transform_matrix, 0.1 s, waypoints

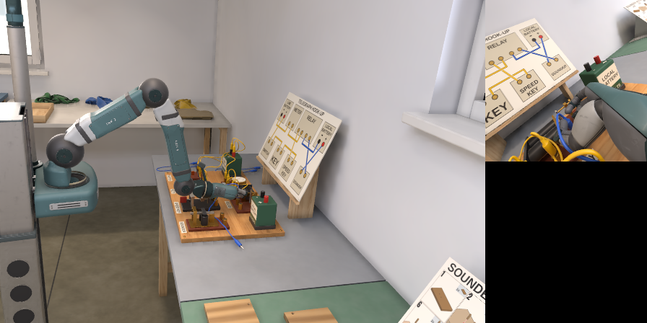R 682 -23 88, 80 52 -30, 54 -84 0, 7, tips 18 31 107, 18 62 108, 7 44 74. Base. Camera 38 -1443 755, 39 86 -33, 92 -39 7
matrix: 0.252 0.541 0.802 0.682 0.158 -0.841 0.518 -0.023 0.955 -0.004 -0.297 0.088; gripper: 0.007; thumb: 0.018 0.031 0.107; index: 0.018 0.062 0.108; middle: 0.007 0.044 0.074
base: 0.000 0.000 0.000

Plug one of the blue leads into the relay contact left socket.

matrix: 0.241 0.543 0.804 0.681 0.157 -0.840 0.520 -0.024 0.958 0.001 -0.288 0.089; middle: 0.007 0.044 0.073
base: 0.000 0.000 0.001
